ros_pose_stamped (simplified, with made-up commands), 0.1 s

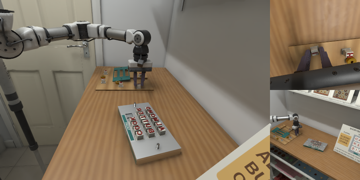R 776 -19 35, 0 0 -100, -100 6 0, 26. Base. Camera 571 -640 329, 26 85 -45, 96 -26 5
pose: {position: {x: 0.7764, y: -0.0192, z: 0.0347}, orientation: {x: -0.684, y: 0.729, z: 0.000, w: 0.003}}
gripper: {position: 0.0259}
base: {forward: 0.0000, left: 0.0000, turn_left: 0.000}

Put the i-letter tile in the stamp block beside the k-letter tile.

pose: {position: {x: 0.7764, y: -0.0191, z: 0.0286}, orientation: {x: -0.684, y: 0.729, z: 0.000, w: 0.003}}
gripper: {position: 0.0000}
